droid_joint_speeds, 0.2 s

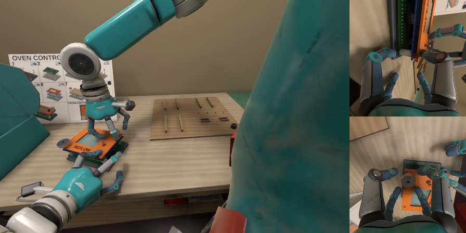R joints 77 43 -96 92 83 -63 -5, 454 -186 76, 0 -1 -100, 33 94 -1, 53, tips 0 -35 123, 34 0 123, 0 32 123, -30 0 123. L joints 30 14 -69 89 3 -26 -104, 386 -116 42, 45 -77 -46, 76 6 64, 66, tips 0 39 123, 40 0 123, 0 -40 123, -40 0 123. Torso joints 484. Base. Head -55 36. Camera 126 -71 343, 46 -66 -59, -82 -57 0

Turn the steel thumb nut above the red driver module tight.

[0.00, 0.00, 0.00, 0.00, 0.00, 0.00, 0.00, 0.59, 0.000, 0.017, 0.005, -0.005, 0.000, 0.000, 0.000, 0.000, 0.000, 0.000, 0.000, 0.000, 0.00, 0.00, 0.00, 0.00, 0.00, 0.00, 0.00, 0.60, 0.000, 0.000, 0.000, 0.000, 0.000, 0.000, 0.000, 0.000, 0.000, 0.000, 0.000, 0.000, 0.000, 0.000, 0.000, 0.00, 0.00, 0.00]
